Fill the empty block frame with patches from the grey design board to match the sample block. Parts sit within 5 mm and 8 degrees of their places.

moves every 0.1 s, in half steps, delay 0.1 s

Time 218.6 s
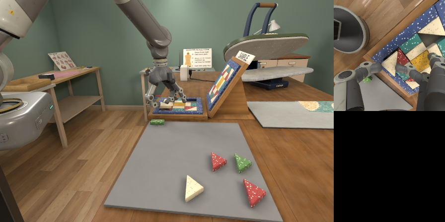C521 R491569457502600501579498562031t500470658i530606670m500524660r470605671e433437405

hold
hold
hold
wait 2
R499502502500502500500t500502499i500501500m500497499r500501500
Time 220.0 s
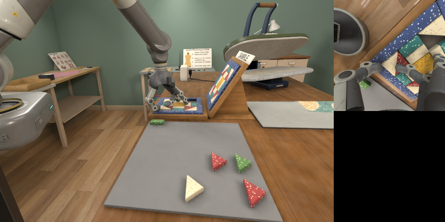C521 R491573458502600501580498560031t500471658i530617664m500525661r470617664e434439406

hold
R501500498i500501499m500499500r500502499
Ri500502498
Rr500501499
Ri500501499r500502498
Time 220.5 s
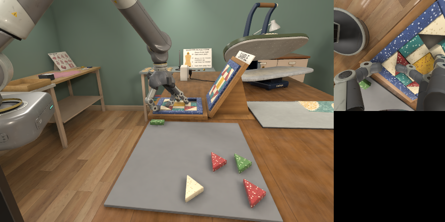C521 R491573458502600501580498560031t500471658i530619662m500525661r470619662e435439406

Rr500501499
Rt500499500i500499501m500499500
Rt500498500m500502500r500499501
Rt500497500m500503500
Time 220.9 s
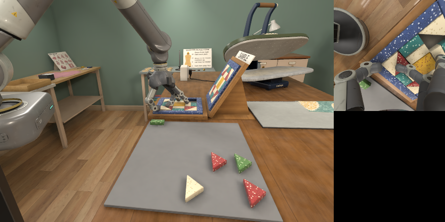C521 R491573458502600501580498560031t500471658i530619662m500525661r470620661e435439406

Rt500498500i500501499m500505500r500501500
Ri500503497r500503497
Ri500504496m500502499r500504497
Ri500504496r500504497
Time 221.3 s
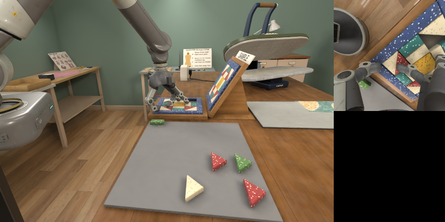C521 R491573458502600501580498560037t500469658i530620660m500529661r470620661e434439406

R500494500i500503497
R500484500
R501474498500502500500t500501500
R503466490i500501500
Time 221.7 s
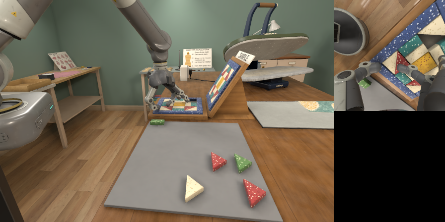C521 R491571458502600501580498560038t500468658i530624657m500529660r470624657e433438406

R509472478500506500500
R515486461500510500500
R523498440500514500500
R532500424500518500500
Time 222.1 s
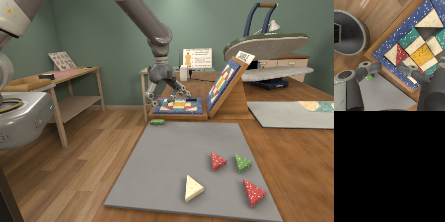C521 R493566451502600501583498555037t500469658i530625657m500529660r470624657e432435401

R536500413500520500500
R538500405500520500500
R540500401499522502500
R540500401499524502500
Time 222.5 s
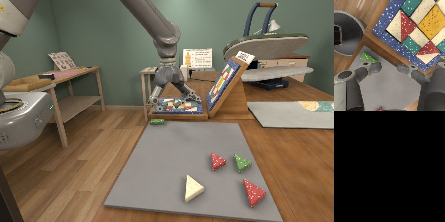C521 R501566431502600501591497542037t500469658i530625657m500529660r470624657e434434393

R541500404500522500500
R541500404498522499500
R539500403498522499500
R539500403500522500500
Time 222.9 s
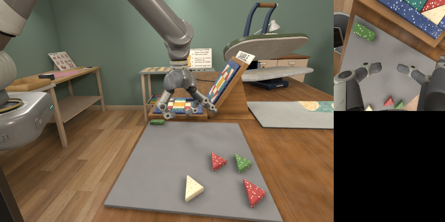C521 R510566410502600500597498525037t500469658i530625657m500529660r470624657e436434386

R539500403500522500500
R539500403500522500500
R539502403500522500500
R541506404498522499500
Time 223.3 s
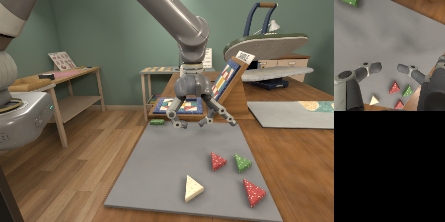C521 R519566388502600501600498508037t500469658i530625657m500529660r470624657e441437379

R540512408498522499500
R535516415500522500500
R530516424500518500500
R524516438501514498500
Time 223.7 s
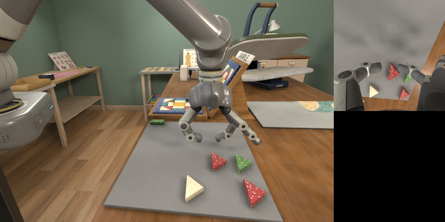C521 R527569368501600500600499491037t500469658i530625657m500529660r470624657e447442372

R518512457499510497500
R510508474498506499500
R506504489
hold
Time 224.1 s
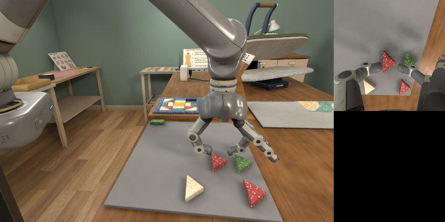C521 R530571360501600500599499485037t500469658i530625657m500529660r470624657e450445370

hold
hold
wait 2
R498506499
R498512499
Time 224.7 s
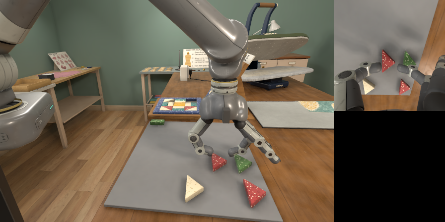C521 R531572360502600500599498485037t500469658i530625657m500529660r470624657e450445370

R498516499
R500516500
R500512500
R500506500
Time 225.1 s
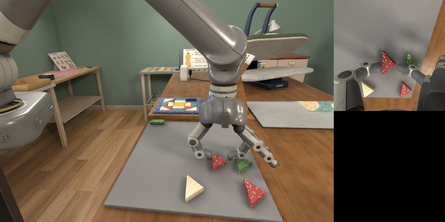C521 R530575360501600500599498485037t500469658i530625657m500529660r470624657e451446370

hold
hold
Rt500504500m500496500
R500500500t500505500m500495500
Rm500495500
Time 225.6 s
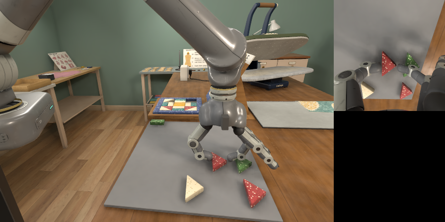C521 R530575360502600500599498485034t500471658i530625657m500528660r470624657e451446370

Rt500503500m500495500
Rt500499500m500497499r500499501
Rt500500499i500496503m500496498r500493506
Ri500493506
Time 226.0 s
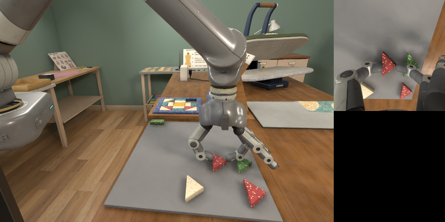C521 R530575360502600500599498485031t500471658i530624658m500525660r470623658e451446370

R500498500t500503498i500493506m500495498r500492506
R500496500i500492506r500492506
R500488500m500496499r500492506
R500480500i500495503r500492505
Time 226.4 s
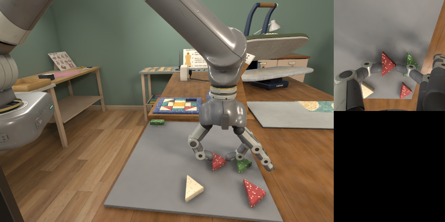C521 R530574360502600500599498485031t500471658i530614666m500525660r470613666e451446370

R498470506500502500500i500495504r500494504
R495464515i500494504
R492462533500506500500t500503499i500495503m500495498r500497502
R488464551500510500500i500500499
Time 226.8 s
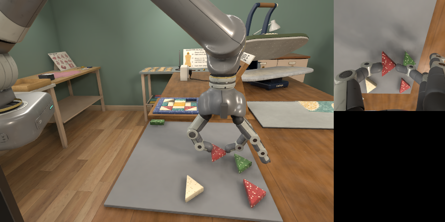C521 R529567363502600500598498483031t500471658i530607670m500525661r470607670e447442372

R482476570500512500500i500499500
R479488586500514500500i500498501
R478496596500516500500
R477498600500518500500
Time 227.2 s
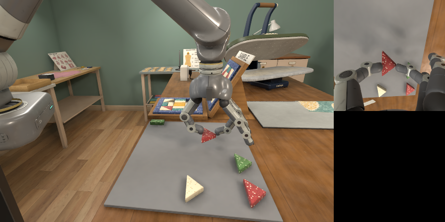C521 R525563381502600499596498472027t500473657i530606670m500522659r470606671e442438381

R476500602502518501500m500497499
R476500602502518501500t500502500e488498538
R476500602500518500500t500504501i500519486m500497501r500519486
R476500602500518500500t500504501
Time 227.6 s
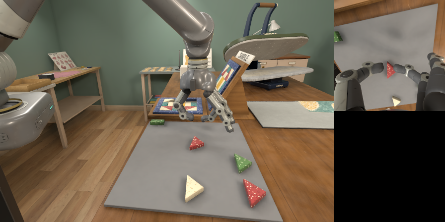C521 R520563404502600499591498458021t500475657i530609668m500520659r470609669e439437391

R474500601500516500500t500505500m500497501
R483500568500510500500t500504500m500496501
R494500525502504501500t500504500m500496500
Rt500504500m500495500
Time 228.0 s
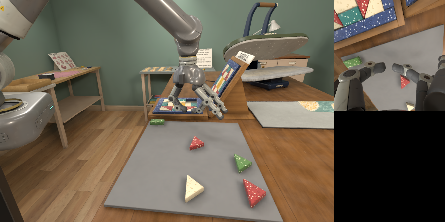C521 R516564419502600499587498451012t500480658i530624657m500515660r470624657e437438398

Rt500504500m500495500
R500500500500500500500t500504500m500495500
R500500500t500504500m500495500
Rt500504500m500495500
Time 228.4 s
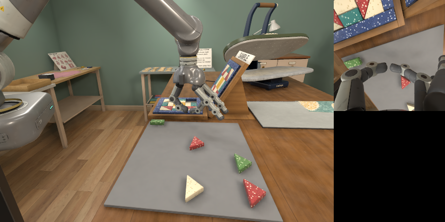C521 R516564419502600499587498451003t500484658i530624657m500510660r470624657e437438398

R500500500t500497499m500507500
Rt500488500m500517500
Rt500484500m500520500
Rt500487500
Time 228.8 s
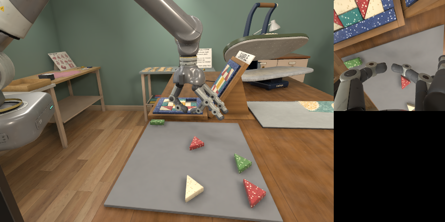C521 R516564419502600499587498451022t500476658i530624657m500522660r470624657e437438398

hold
hold
hold
hold
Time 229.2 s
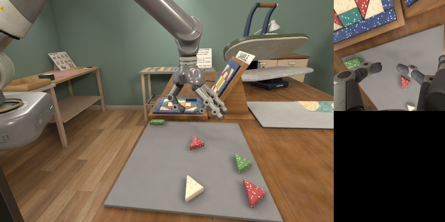C521 R516564419502600499587498451037t500469658i530624657m500529660r470624657e437438398

hold
R501500498500498500500
R501500498500494500500
R499500496500488500500
R500502494500482500500
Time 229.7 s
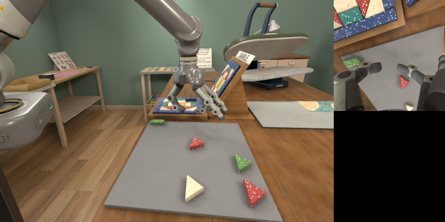C521 R516564418502600499589498455037t500469658i530624657m500529660r470624657e437438397

R501502492500474500500
R502502488500468500500
R500502485500466500500
R500502487500464500500
